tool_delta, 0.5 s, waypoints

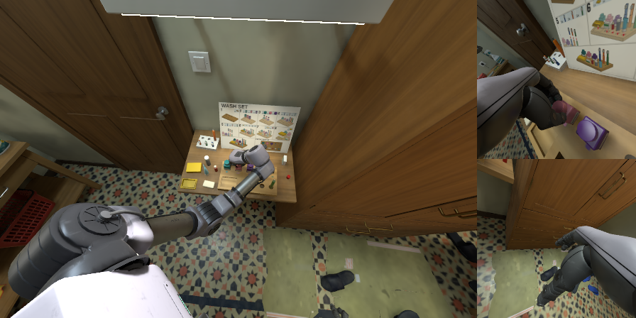R 310 772 -224, 0 100 0, 71 0 70, 96, tips 15 -12 123, 26 105 124, 5 106 125, -16 106 122, -40 102 103. L 3 753 415, 0 100 0, 82 0 -57, 24, tips 15 -25 124, 22 -64 125, 5 -65 126, -11 -40 66, -27 -37 60. Base. Head 45 60. Camera 856, 0 87 50, 100 0 0

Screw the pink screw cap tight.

R500500500t500500500i500500500r500500500 L499502502500500594481t502483496i499507498m500509497r500500497l500500496 B500500500
